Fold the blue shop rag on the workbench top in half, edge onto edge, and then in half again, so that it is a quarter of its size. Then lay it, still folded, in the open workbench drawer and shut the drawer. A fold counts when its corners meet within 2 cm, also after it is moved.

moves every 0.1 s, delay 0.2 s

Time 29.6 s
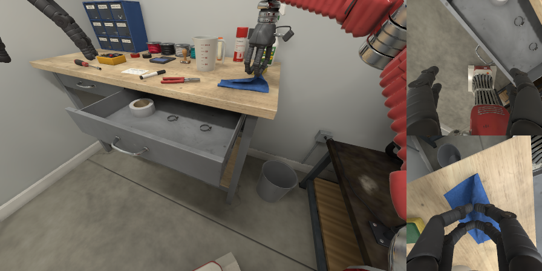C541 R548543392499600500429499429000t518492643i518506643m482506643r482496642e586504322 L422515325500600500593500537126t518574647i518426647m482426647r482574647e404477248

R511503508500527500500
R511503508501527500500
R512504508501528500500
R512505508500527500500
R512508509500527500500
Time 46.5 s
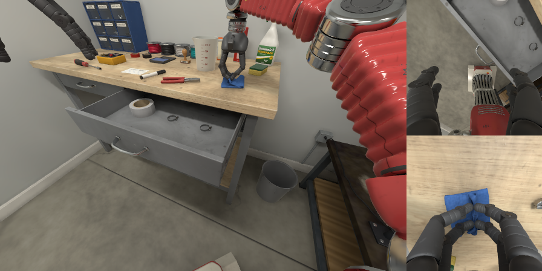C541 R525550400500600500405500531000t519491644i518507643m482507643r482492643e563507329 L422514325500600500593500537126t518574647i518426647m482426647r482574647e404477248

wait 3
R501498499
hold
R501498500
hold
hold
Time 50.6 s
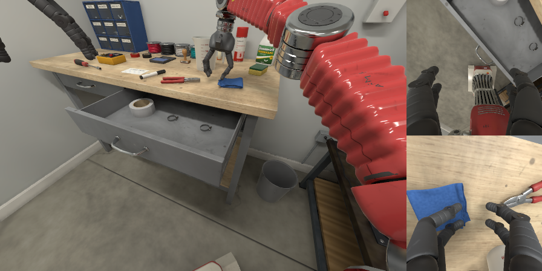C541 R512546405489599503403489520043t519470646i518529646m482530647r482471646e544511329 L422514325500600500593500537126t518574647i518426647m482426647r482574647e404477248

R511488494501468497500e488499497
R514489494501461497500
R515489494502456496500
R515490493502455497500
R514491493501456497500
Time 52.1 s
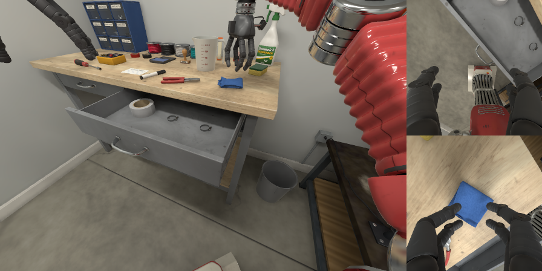C541 R531538398500600500546500411046t519469646i518531646m482531647r482469646e563503327 L422515325500600500593500537126t518574647i518426647m482426647r482574647e404477248

R510499497501461500500t500499500
R508499497501467500500t500499500i500501500m500501500r500499500
R507498497500473500500
R504499498500484500500
R502499499500494500500
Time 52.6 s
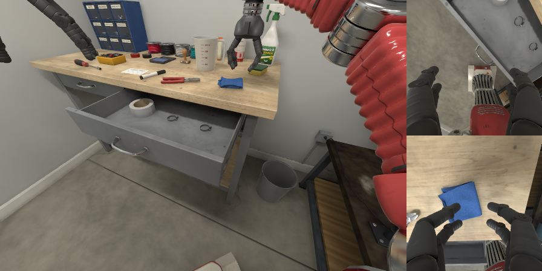C541 R537538397500600500595501468049t519468646i518533646m482532646r482468646e571504326 L422515325500600500593500537126t518574647i518426647m482426647r482574647e404477248

hold
hold
R490501501m500499500
R480504503500500499500t500504500i500496500m500496500r500504500
R475506504m500495500
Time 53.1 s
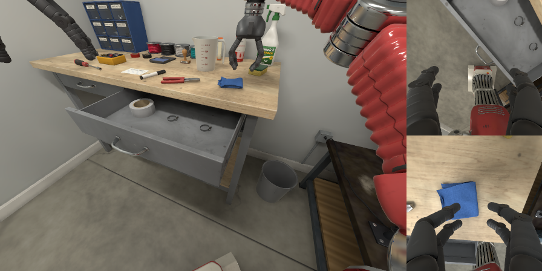C541 R537538397500600500596501473049t519467646i518533646m482533646r482467646e571504326 L422515325500600500593500537126t518574647i518426647m482426647r482574647e404477248

R476505504500500499500t500505500i500495500m500495500r500505500
R476505503t500505500i500496500m500495500r500504500
R476505503500500499500t500504500i500496500m500495500r500504500
R479506503t500504500i500496500m500495500r500504500
R483507502t500504500i500496500m500495500r500504500
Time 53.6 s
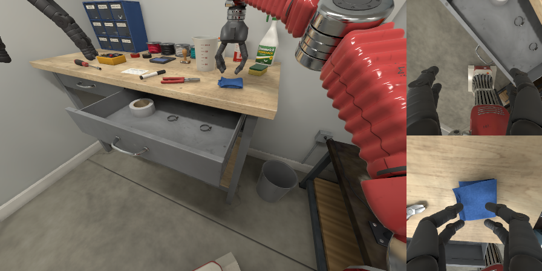C541 R522542399502600500596498473036t519475646i518527646m482526646r482473646e555507329 L422515325500600500593500537126t518574647i518426647m482426647r482574647e404477248

R488507501500500500500t500504500i500496500m500495500r500504500
R492508501t500504500i500496500m500496500r500504500
R494510500t500503500i500496500r500504500
R496512500t500501500i500499500r500501500
R499508500t500506498i500491497m500490497r500509497
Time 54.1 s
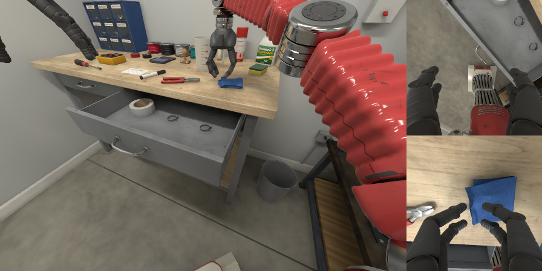C541 R515547400502600499596498473025t519480646i518521646m482519646r482479646e549510329 L422515325500600500593500537126t518574647i518426647m482426647r482574647e404477248

Rt500501500i500499500m500499500r500501500
Rt500502500i500497500m500497500r500503500
Rt500506499i500491498m500492498r500508498
R501499499t500499501i500501501m500503501r500499501
R502502498t500497501
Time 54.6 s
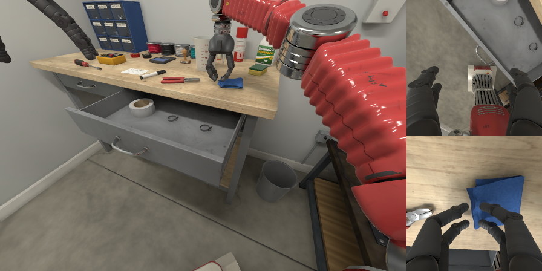C541 R515550401502600499596498473015t519484646i518516645m482514646r482484645e550511330 L422515325500600500593500537126t518574647i518426647m482426647r482574647e404477248

R503506498
R502508499
R501508499
R501505499
R501504499
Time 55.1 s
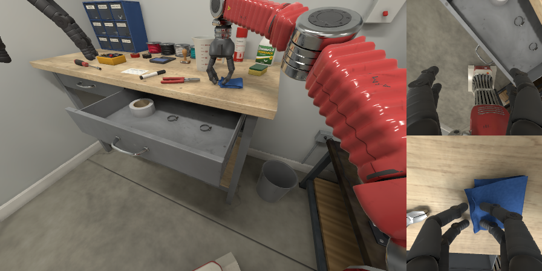C541 R516553400502600500596498473020t519482647i518518646m482518647r482482646e553512330 L422515325500600500593500537126t518574647i518426647m482426647r482574647e404477248

Rm500502501
Ri500502501
Ri500503501m500503501
Rm500504502
Ri500504502
hold
Ri500504502m500505502
hold
Ri500504502m500505502
R500503500500500499500i500505502m500505503
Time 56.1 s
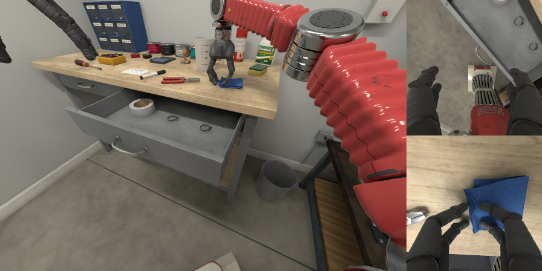C541 R516554400502600500596498473020t519482647i518517646m482517646r482482646e554512331 L422515325500600500593500537126t518574647i518426647m482426647r482574647e404477248

R500503500500500498500t500502500i500501501m500502502r500501500
Rt500505500i500496501m500497501r500505500
Rt500506498i500492498m500493498r500508498
Rt500516492i500476489m500476489r500524489
R499503500500500500500t500525486i500464478m500464479r500536479
Rt500524487i500466478m500467479r500533478
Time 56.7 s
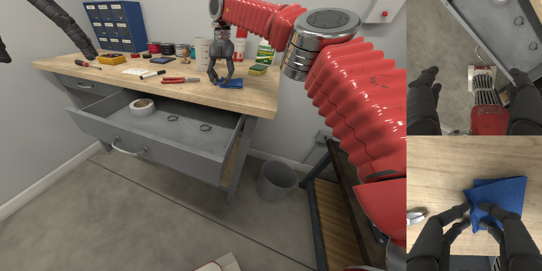C541 R516554400504600500596496473013t519486646i518515646m482515646r482486646e553512331 L422515325500600500593500537126t518574647i518426647m482426647r482574647e404477248

R500502499i500470480
hold
Rt500522487i500469480m500467479
R500503500
hold
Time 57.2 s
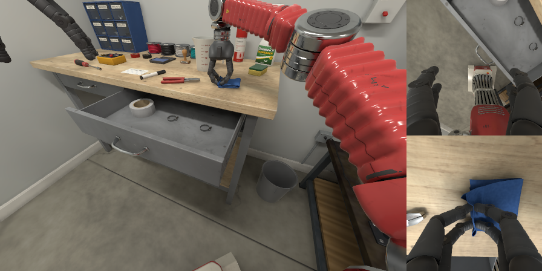C541 R516554400504600500596496473000t519492644i518506643m482508643r482492643e553512331 L422515325500600500593500537126t518574647i518426647m482426647r482574647e404477248

R500504499
hold
hold
R501497500
R502491501500501500500
R504488503500504500500
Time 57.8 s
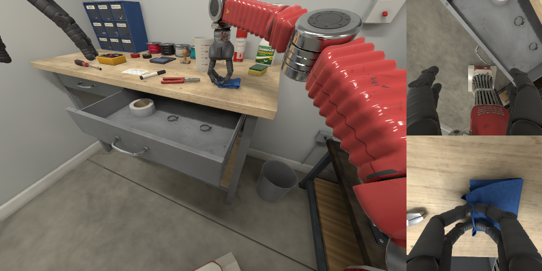C541 R516554400504600500596496473000t519492644i518506643m482508643r482492643e553512331 L422515325500600500593500537126t518574647i518426647m482426647r482574647e404477248

R505487503500506500500t500523487
R504495503500506500500
R504503503500505500500
R503504502r500533478
Ri500468479m500467479
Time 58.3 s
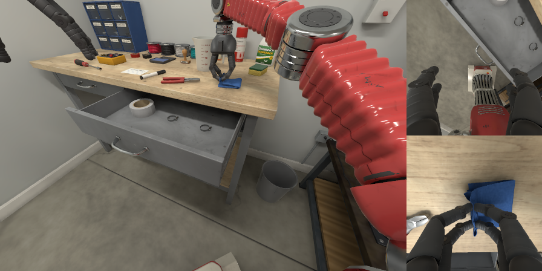C541 R518551402504600499594496465000t519492644i518506643m482508643r482492643e548512330 L422515325500600500593500537126t518574647i518426647m482426647r482574647e404477248

R500499499
hold
Rt500523486
hold
hold
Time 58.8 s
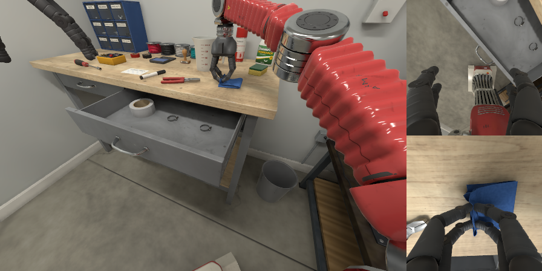C541 R518552403504600499593496464000t519492644i518506643m482508643r482492643e548512330 L422515325500600500593500537126t518574647i518426647m482426647r482574647e404477248

Rt500519490i500473484m500472484r500529484
R501497499t500517491i500476486m500474486r500526486
R501495500502500504500t500512494i500483491m500481491r500519491
R501494501503500507500t500502499i500497499m500495498r500505498
R502493502503500509500t500493502i500510503m500508502r500492502
R501493502504500510500
R501494503504500510500t500490502i500514503m500512502r500488502
R502496503504500509500t500497501i500505501m500504501r500495501
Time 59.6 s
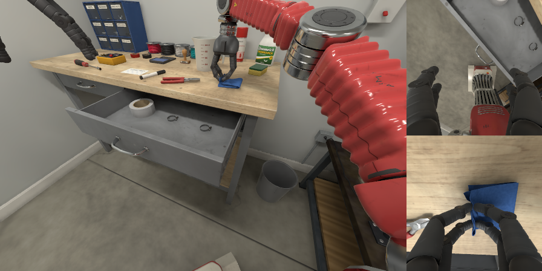C541 R518550404493600503593507464005t519488645i518509645m482511645r482489645e559511330 L422515325500600500593500537126t518574647i518426647m482426647r482574647e404477248

R500497504504500508500t500496501i500505501m500505501r500495501
R499497504503500507500t500498500i500502500m500502500r500498500
R495498504502500506500t500495500i500505500m500505500r500495500
R491500504502500504500
R490502503
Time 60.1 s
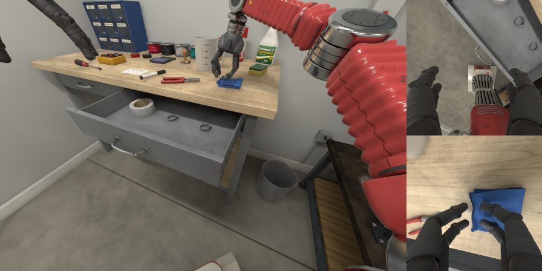C541 R517549406478597510591524465023t519480647i518519647m482519646r482480647e567512330 L422515325500600500593500537126t518574647i518426647m482426647r482574647e404477248

R491504502r500499500
R493505502
R495505501
R498503500
hold
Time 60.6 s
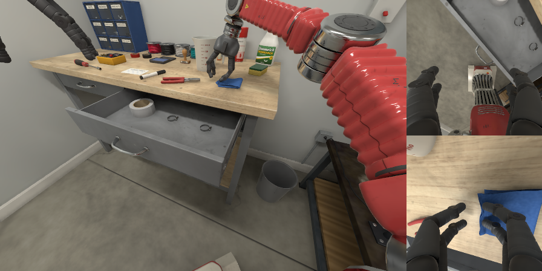C541 R513551408476596511590526465030t519477647i518523647m482523646r482477647e564514331 L422515325500600500593500537126t518574647i518426647m482426647r482574647e404477248

hold
R500497499t500498500i500502500m500502500r500499500
R501489499
R503480498i500502500
R510477495499499497500t500497500i500503500m500503500r500497500
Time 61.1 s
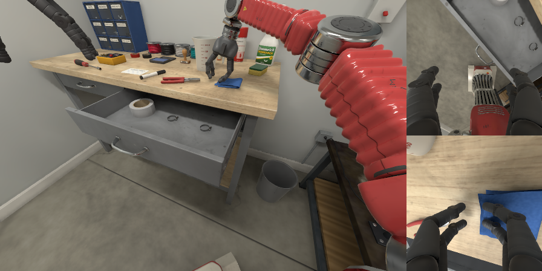C541 R512551408476597511590526465031t519476647i518523646m482523646r482477647e563514331 L422515325500600500593500537126t518574647i518426647m482426647r482574647e404477248

R518481491497498494500t500499500i500501500m500501500r500498500
R524487489497497492500t500496500i500504500m500504500r500495500
R529490489497496491500t500499500i500501500m500501500r500498500
R530492489496496491500t500496500i500505500m500504500r500496500
R528493488496497491500t500499500i500501500m500501500r500499500
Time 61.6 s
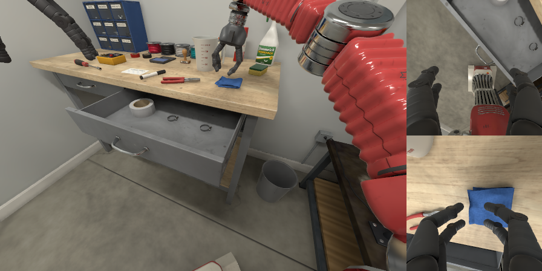C541 R523542404487599506594515469039t519472647i518527646m482527646r482472647e563508329 L422515325500600500593500537126t518574647i518426647m482426647r482574647e404477248

R525493489497497492500t500496500i500505500m500505500r500496500
R521494492498497493500t500496500i500504500r500496500
R512496495498499496500m500504500
hold
hold
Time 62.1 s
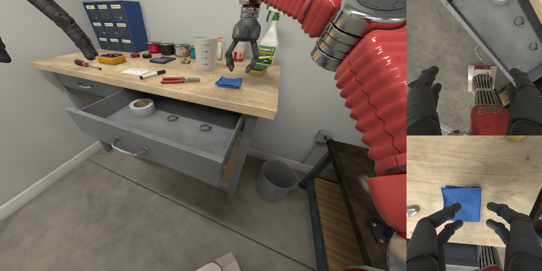C541 R535540400499600500596501473049t519467647i518532647m482532646r482468647e567506328 L422515325500600500593500537126t518574647i518426647m482426647r482574647e404477248

hold
R500503499501500501500t500502500i500498500m500498500r500502500
R500507499501501502500t500505499i500494499m500494499r500506499
R501509499501502503500t500515496i500480495m500480495r500521495
R501509498501502503500t500502500i500498500m500498500r500502500
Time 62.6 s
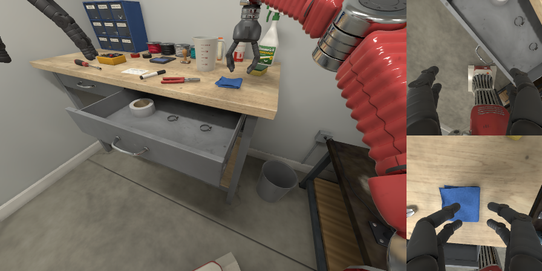C541 R535541400499600501596502472048t519468647i518532646m482532646r482468647e568507328 L422515325500600500593500537126t518574647i518426647m482426647r482574647e404477248

R501509498501502503500t500501501i500500501m500500501r500500501
R500509498t500503500i500496500m500496500r500504500
R500511499500501502500t500513496i500483495m500483495r500518494
R500511499t500501501i500499501m500500501r500500501
R501507499t500497502m500505502r500494502
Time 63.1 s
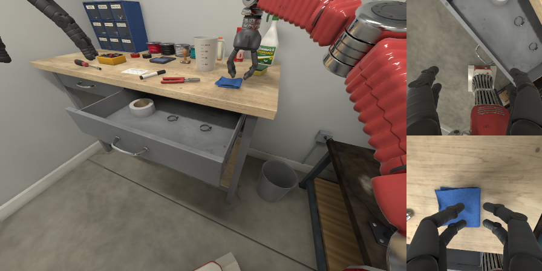C541 R535547399494600502595506469029t519477646i518522645m482522645r482479645e575510328 L422515325500600500593500537126t518574647i518426647m482426647r482574647e404477248

hold
Rm500504501
hold
R500499499i500501500
R500502499
R500506500
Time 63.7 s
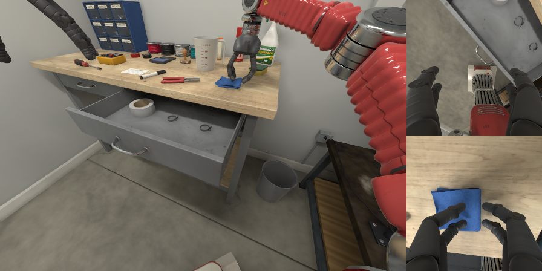C541 R535550399493600502595507469030t519477647i518523647m482523646r482477646e577511328 L422515325500600500593500537126t518574647i518426647m482426647r482574647e404477248

R500508500
R500507499
R501505499
R500504499
hold
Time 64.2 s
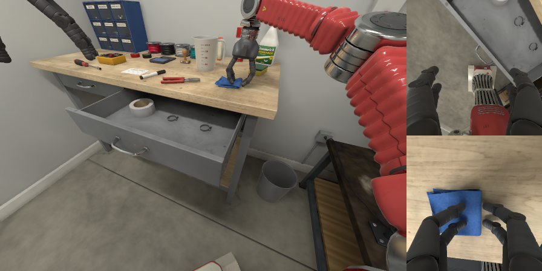C541 R535554399493600502595507469030t519477647i518523646m482523646r482477646e578513328 L422515325500600500593500537126t518574647i518426647m482426647r482574647e404477248

Rm500501501
Ri500501501
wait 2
Ri500502501
R500503499500500500500t499499499m500501501
Rt500504500i500498501m500498501r500503501
Rt500505500i500496500m500496500r500504500
Rr500505500
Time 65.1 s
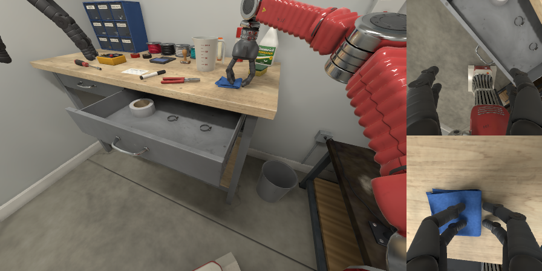C541 R535554399494600503595507469030t518477646i518523646m482523646r482477646e578513329 L422515325500600500593500537126t518574647i518426647m482426647r482574647e404477248

R500503500t500505500i500495500m500496500r500506500
Rm500496500
Ri500496500
Rt500506498i500493498m500493498r500508497
R502504500t500516493i500479491m500479491r500522490
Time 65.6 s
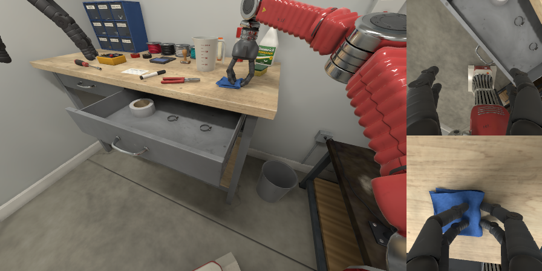C541 R535554399493600503595507469018t519484647i518517646m482518646r482482647e578513329 L422515325500600500593500537126t518574647i518426647m482426647r482574647e404477248

Rt500524488i500468483m500468483r500534482
Rt500524486i500467479m500466479r500534479
R501502499500501499500i500468480
Rt500522487r500532480
R501503499
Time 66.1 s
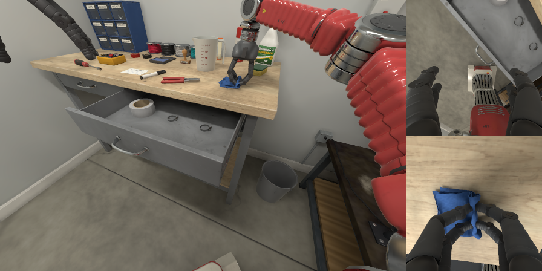C541 R535555399494600503595507469000t518492643i518509643m482508642r482492643e579513328 L422515325500600500593500537126t518574647i518426647m482426647r482574647e404477248

Ri500468479
hold
R501504500
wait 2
R497494499500500499500
R493484498500501498500
R489474497501502497500
R487468495501502497500
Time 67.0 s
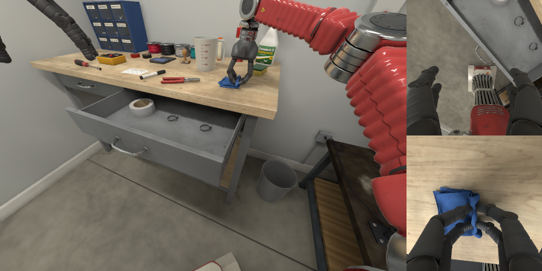C541 R533552399495600503594506468000t518492643i518508643m482509643r482492643e577512328 L422515325500600500593500537126t518574647i518426647m482426647r482574647e404477248

R487468493500503497500
R487471490499503496500
R487474484497503495500
R488477480496503495500
R490481480496502495500
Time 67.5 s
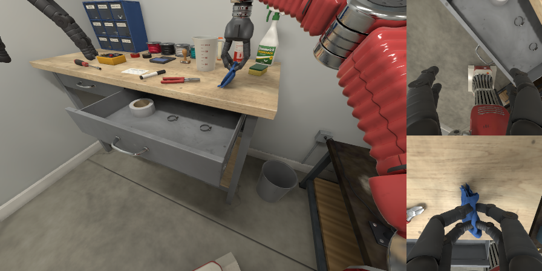C541 R527538395501600503593500463000t518492643i518508643m482509643r482492643e568505327 L422515325500600500593500537126t518574647i518426647m482426647r482574647e404477248

R493486483497502496500e491488496
R497492490498501498500t500522487
hold
hold
hold
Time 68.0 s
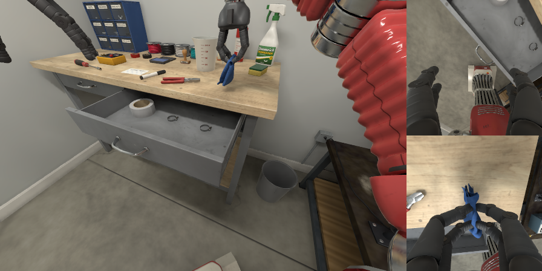C541 R523531388508600497592492461000t518492643i518509643m482509643r482492643e562500325 L422515325500600500593500537126t518574647i518426647m482426647r482574647e404477248

hold
hold
hold
hold
hold
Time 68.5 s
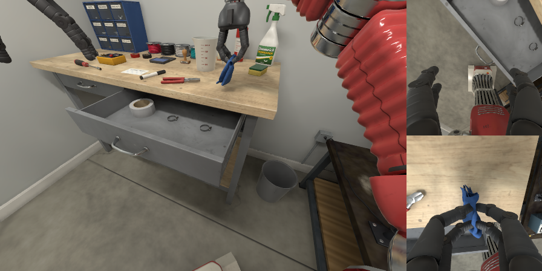C541 R523531388508600497592492461000t518492643i518509643m482509643r482492643e562500325 L422515325500600500593500537126t518574647i518426647m482426647r482574647e404477248

R492497490501500502500e507494497
R482497481502500504500e515490493
R475495473503500506500
R471495470503500507500
R468496467503500508500
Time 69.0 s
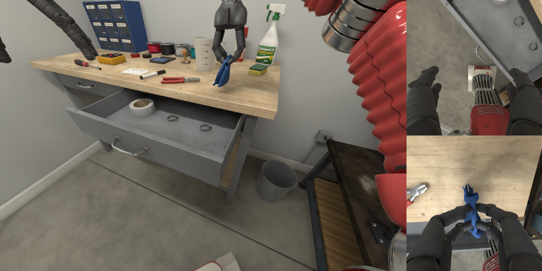C541 R518530382504600499592496461000t518492643i518509643m482509643r482492643e565497324 L422515325500600500593500537126t518574647i518426647m482426647r482574647e404477248

R466497465503500509500
R467500467503500509500
R465505469503500508500e505497497
R464509470503500508500r500532479e502499499
R465511471503500508500e501505503
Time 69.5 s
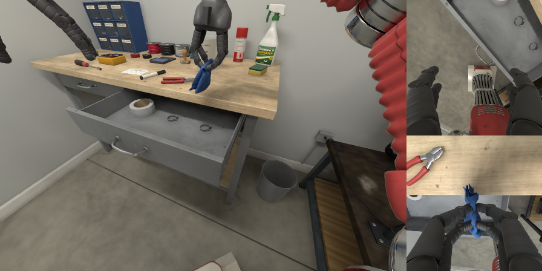C541 R499530364489599505591513461000t518492643i518508643m482509643r482492643e573495321 L422515325500600500593500537126t518574647i518426647m482426647r482574647e404477248

R467517475503500508500
R469524480503500508500
R475530488502500507500
R482536495502500507500
R485540500503500507500
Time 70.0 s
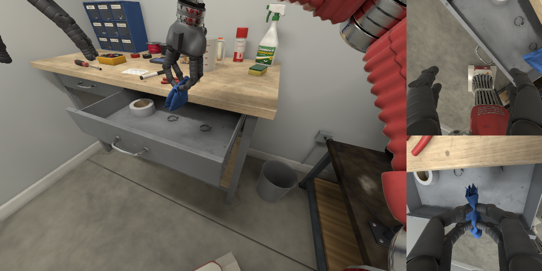C541 R480541351475596511588527462000t518492643i518508643m482509643r482492643e573497323 L422515326500600500593500537126t518574647i518426647m482426647r482574647e404477248

R486540501503500506500t500523487
R488539500502500505500e500516507
R491538499502500505500e503516506
R498535498502500504500e506516505
R505532496502500503500e510514503
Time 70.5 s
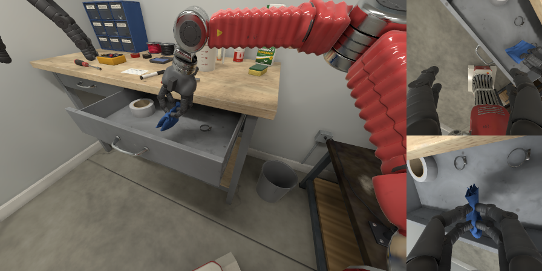C541 R472563351465592515585538463000t518492644i518508643m482508643r482492643e573507327 L422515325500600500593500537126t518574647i518426647m482426647r482574647e404477248

R510528494501500502500e512511501
R514524493
R517522492
R519520492
R519517491
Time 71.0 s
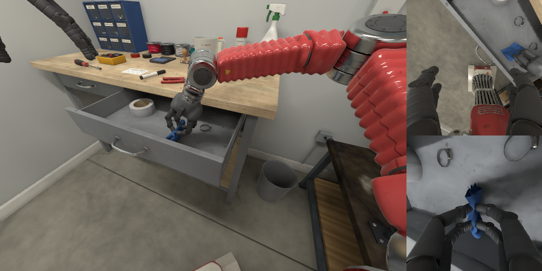C541 R477581348461591517583542464000t518492644i518508643m482508643r482492643e580515328 L422515325500600500593500537126t518574647i518426647m482426647r482574647e404477248

R518514491
R517511492m500468480
R515508493
R509504496
R503500498
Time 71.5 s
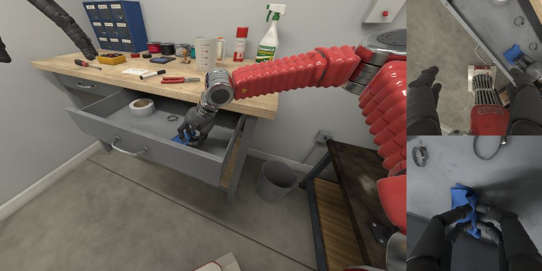C541 R486589344461591517583542464000t518492644i518508643m482508643r482492643e589519327 L422515325500600500593500537126t518574647i518426647m482426647r482574647e404477248

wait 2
Rt500521488i500470481m500471483r500530481
Rt500518491i500474486m500475487r500526486
Rt500516492i500477487m500478488r500524487
R501497499499500497500t500511495i500483492m500484493r500518492
R501496499497500493500t500501500i500496499m500497500r500504499
R500496499495500490500t500492502i500507502m500507503r500493502
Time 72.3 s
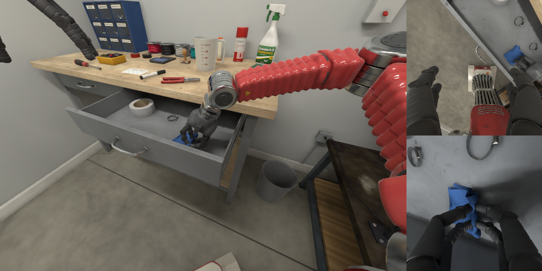C541 R487589344462591517583542464000t518492644i518509644m482508643r482492644e589519327 L422515325500600500593500537126t518574647i518426647m482426647r482574647e404477248

R501496499495500488500i500507503m500507503r500493502
R501496499495500487500t500489502i500512503m500511503r500488503
R502496498494500487500t500497501i500504501m500504501r500495501
R502497498495500489500t500496500i500504500m500505500r500495500e480490502
R503497498496500491500t500499500i500501500m500501500r500499500
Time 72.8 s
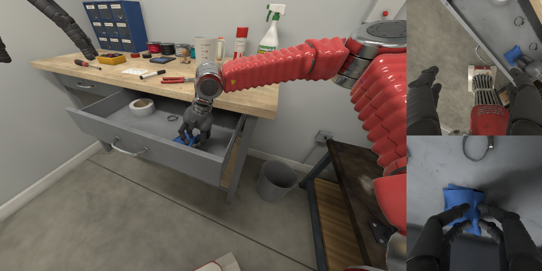C541 R488588344480598509589522461016t518484646i518515647m482515647r482485646e580515329 L422515325500600500593500537126t518574647i518426647m482426647r482574647e404477248

R504498498497500492500t500496500i500504500m500504500r500496500
R505499497497500494500
R507500496498500496500
R509501495499500497500
R511501495
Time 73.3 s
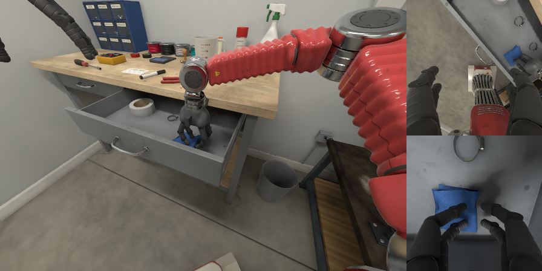C541 R491588342497600501592503460027t518478647i518521647m482521647r482479647e572512329 L422514325500600500593500537126t518574647i518426647m482426647r482574647e404477248

R510500496500500499500
R507494496
R504485497
R498476499
R493469500
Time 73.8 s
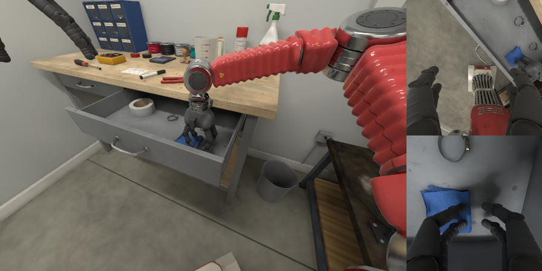C541 R495588340500600500592500460028t518478647i518522647m482522647r482478647e575512328 L422514325500600500593500537126t518574647i518426647m482426647r482574647e404477248

R486463501
R481458502e482482496
R481459502e481481495
R482461501e480483495
R485468501
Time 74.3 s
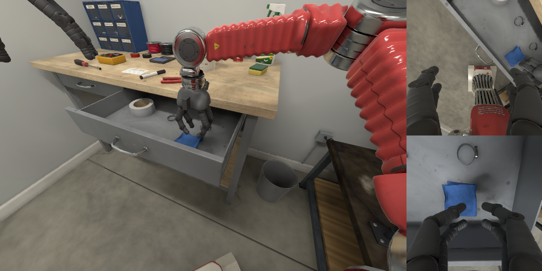C541 R489569341500600500592500460028t518478647i518522647m482522647r482478647e569502326 L422515325500600500593500537126t518574647i518426647m482426647r482574647e404477248

R488474501
R493484500
hold
hold
hold
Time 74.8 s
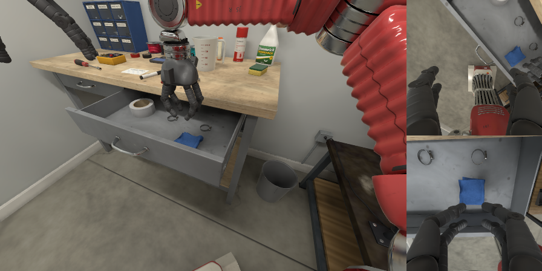C541 R483556342500600500592500460028t518478647i518522647m482522647r482478647e563498324 L422515325500600500593500537126t518574647i518426647m482426647r482574647e404477248

R497509503500501500500t500501500r500501500
R492520507499503499500t500502500i500498500m500498500r500502500
R489528510499504498500t500504498i500494498m500494498r500506498
R487533511499504498500t500502500i500498500m500498500r500501500
R486535512500505499500t500502499i500497499m500497499r500503499
